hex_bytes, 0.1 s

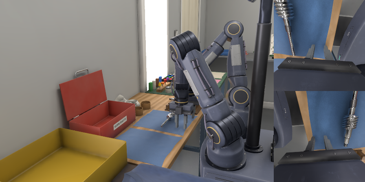R 272 537 1316, 0 100 0, -89 0 46, 30. L 204 538 1184, 0 100 0, 89 0 -46, 31. Camera 560, -1 28 96, 100 4 0

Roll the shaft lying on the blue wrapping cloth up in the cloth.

7FE80181D800800800B937FD80281D800800800B7D
